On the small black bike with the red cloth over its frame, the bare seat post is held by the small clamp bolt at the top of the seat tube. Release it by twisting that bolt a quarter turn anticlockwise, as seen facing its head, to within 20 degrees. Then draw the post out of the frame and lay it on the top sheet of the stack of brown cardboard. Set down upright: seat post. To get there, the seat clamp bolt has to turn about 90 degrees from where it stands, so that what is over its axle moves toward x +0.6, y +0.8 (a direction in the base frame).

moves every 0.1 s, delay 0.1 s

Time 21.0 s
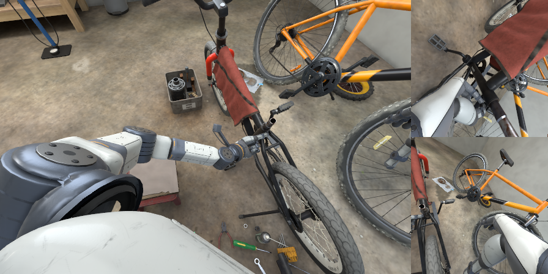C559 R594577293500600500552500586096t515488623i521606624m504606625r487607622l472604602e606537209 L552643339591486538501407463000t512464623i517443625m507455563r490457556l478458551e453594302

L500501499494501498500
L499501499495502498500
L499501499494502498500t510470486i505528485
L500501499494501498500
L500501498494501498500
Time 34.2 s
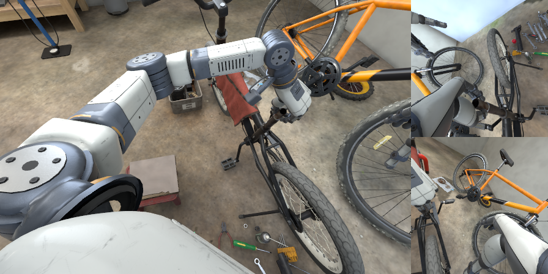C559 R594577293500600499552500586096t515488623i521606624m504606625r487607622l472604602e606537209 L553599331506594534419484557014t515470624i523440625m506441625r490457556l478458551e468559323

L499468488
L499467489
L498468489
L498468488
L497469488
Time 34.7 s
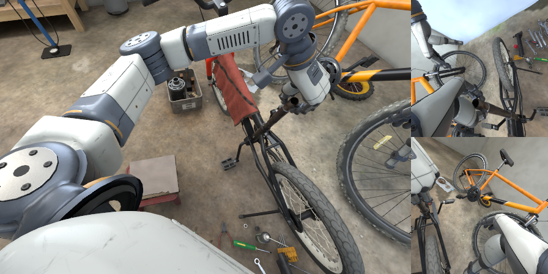C559 R594576293500600500552500586096t515488623i521606624m504606625r487607622l472604602e606537209 L552581324506594534420484557014t515470624i523440625m506441625r490457556l478458551e469551325

L495471489499499500500
L489475490498499501500
L481480490496500501500
L472486491494500501500
L465492492494499501500
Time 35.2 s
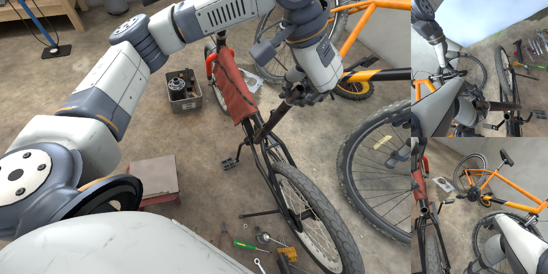C559 R594576293500600500552500586096t515488623i521606624m504606625r487607622l472604602e606537209 L543569318505596529419487558014t515470624i523440625m506441626r490457556l478458551e464546326

L459498493493499501500
L455504495493499501500e456505497
L454510497494500501500
L452515498495500501500
L451519499
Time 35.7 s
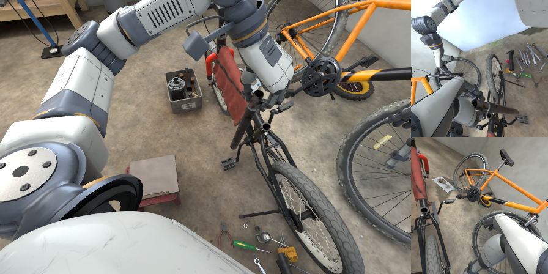C559 R594576293500600500552500586096t515488623i521606624m504606625r487607622l472604602e606537209 L519572315503598519419492558014t515470624i523440625m506441626r490457556l478458551e440550323

L450521500497500501500
L450522501497500501500
L451522501497500501500
L451521501497500501500
L451521501497499501500
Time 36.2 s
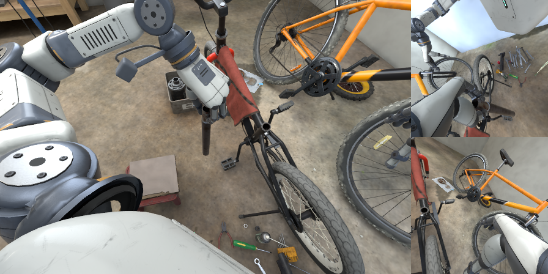C559 R594576293500600500552500586096t515488623i521606624m504606625r487607622l472604602e606537209 L491584315502599514419494558014t515470624i523440625m506441625r490457556l478458551e411548306

L451521501498499500500
L449522500498500500500m500508496
L449522500497500501500
L451522501497500501500
L451522500498500501500e491484475
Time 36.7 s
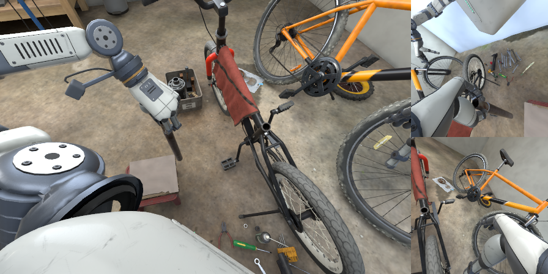C559 R594576293500600500552500586096t515488623i521606624m504606625r487607622l472604602e606537209 L464597316502600510418496557014t515470624i523440625m506441625r490457556l478458551e398533286

L452522500498500501500e493492480
L456522500498501501500
L461524500498501501500
L468525500
L476526500
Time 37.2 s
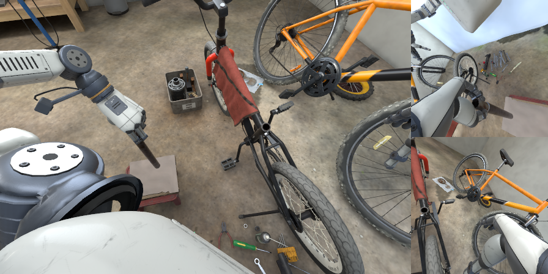C559 R594577293500600500552500586096t515488623i521606624m504606625r487607622l472604602e606537209 L442610316502600506418498558014t515470624i523440625m506441625r490457556l478458551e396531279

L484527499
L490527499
L494523500
L495517500
L497510499
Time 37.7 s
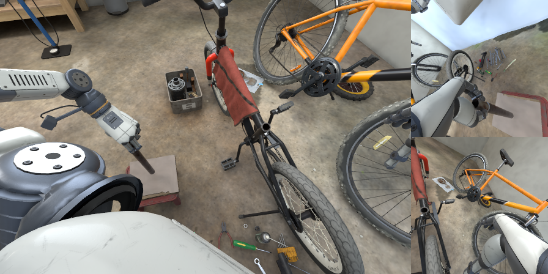C559 R594577292500600500552500586096t515488623i521606624m504606625r487607622l472604602e606537209 L436623315501600506418497558014t515470624i523440625m506441625r490457556l478458551e397534283

L498505500
L499502500
hold
hold
hold
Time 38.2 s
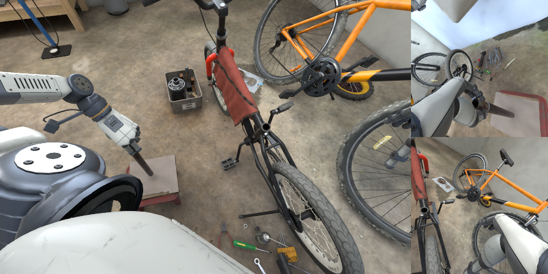C559 R594577293500600500552500586096t515488623i521606624m504606625r487607622l472604602e606537209 L435625315501600507418497558014t515470624i523440625m506441625r490457556l478458551e397535284

L501501500
L500503500
L500505500
L500505500
L500504500t500487497m500508496
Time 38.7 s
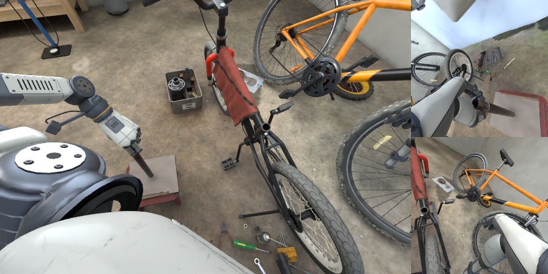C559 R594577293500600500552500586096t515488623i521606624m504606625r487607622l472604602e606537209 L435627315501600506418497558014t515470624i523440625m506441625r490457556l478458551e397536285

L500504500
L500504500
L500504500
L500504499t500485496
L500504500
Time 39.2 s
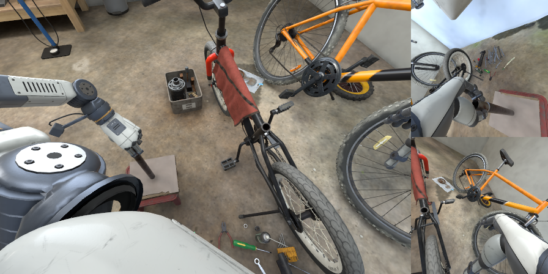C559 R594577293500600500552500586096t515488623i521606624m504606625r487607622l472604602e606537209 L435630315501600506418497558014t515471625i523441625m506441625r490457556l478458551e398537286

L500505500
L500499500
hold
hold
hold
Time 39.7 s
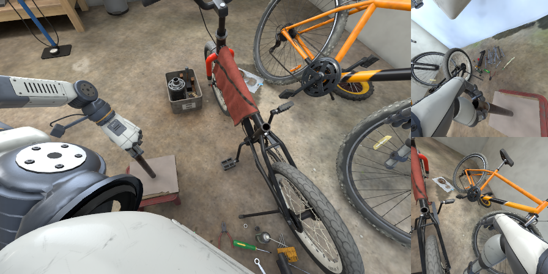C559 R594577293500600500552500586096t515488623i521606624m504606625r487607622l472604602e606537209 L435630315501600507418497558015t514471625i524441625m506441625r490457556l478458551e398537286

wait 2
L499500500t501489497i500504498m500506497
Lt500496499i500501499m500502499
L500500500t500501500i500499500m500499500
Lt500503500i499497500m500497500
Lt500505500i500495500m500495500
Lt500515499i501482500m500481500r500502504l500502504
Lt501517499i500480500m500479500l500501503
Lt501513499i500484500r500502507l501502506
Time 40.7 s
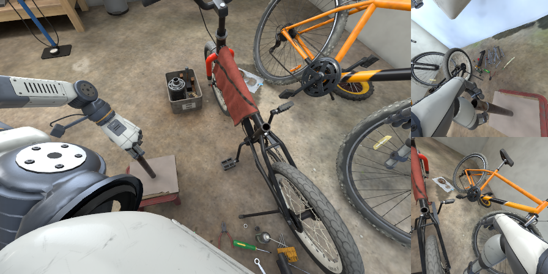C559 R594577293500600500552500586096t515488623i521606624m504606625r487607622l472604602e606537209 L435630316501600507418497558044t514484625i524425625m506425625r490458559l478459553e398537286

Lt500505500m500493500l500500503
Lt500501500l500500503
Lr500500502l500500502
Lr500500502
hold
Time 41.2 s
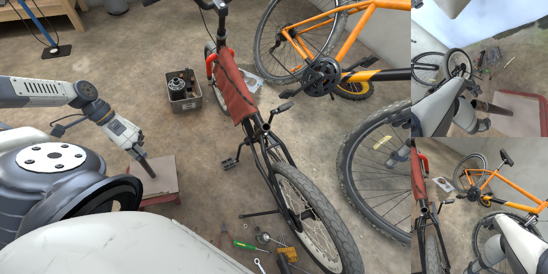C559 R594577293500600500552500586096t515488623i521606624m504606625r487607622l472604602e606537209 L435630316501600507418497558056t515489624i524418625m506418625r490459564l478460558e398537286

L500497500r500500502l500500501
L500493500r500501501
L500487500
L500482500l501501501
L500476501
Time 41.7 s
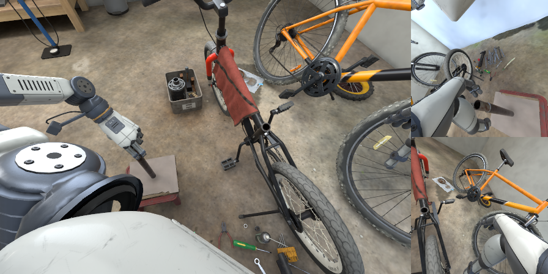C559 R594577293500600500552500586096t515488623i521606624m504606625r487607622l472604602e606537209 L435625315501600507418497558056t515489624i524418625m506418625r490460566l478460559e397534284

L500472501
L496471503
L492473506
L486476510
L481478514499500500500
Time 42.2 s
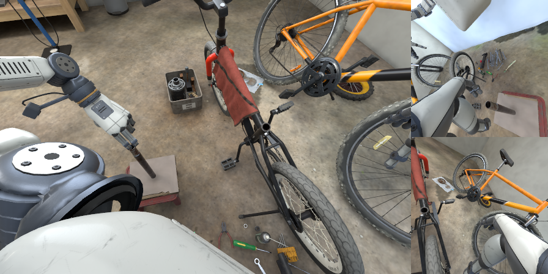C559 R594577293500600500552500586096t515488623i521606624m504606625r487607622l472604602e606537209 L432610318501600507418497558056t515489624i524418625m506418625r490460566l479461559e396530278

L480482515
L482486513
L486491509
L491494506
L496498503
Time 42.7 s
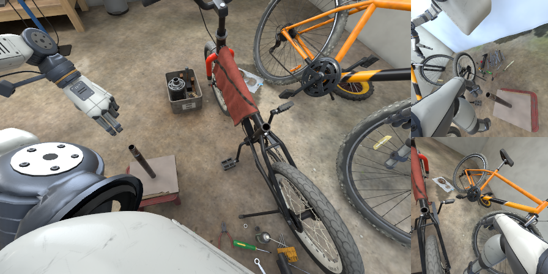C559 R594577293500600500552500586096t515488623i521606624m504606625r487607622l472604602e606537209 L423603324501600506418498558056t515489624i524418625m506418625r490460566l479461559e396531279

hold
hold
hold
hold
hold
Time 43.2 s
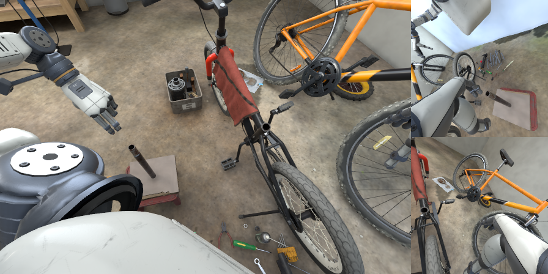C559 R594577293500600500552500586096t515488623i521606624m504606625r487607622l472604602e606537209 L423603324501600506418497558056t515489624i524418625m506418625r490460566l479461559e396531279

hold
hold
hold
hold
hold
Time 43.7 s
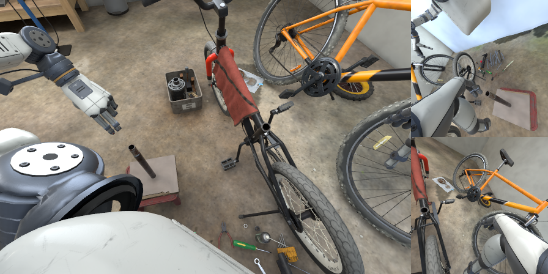C559 R594577293500600500552500586096t515488623i521606624m504606625r487607622l472604602e606537209 L423603324501600506418497558056t515489624i524418625m506418625r490460566l479461559e396531279

done
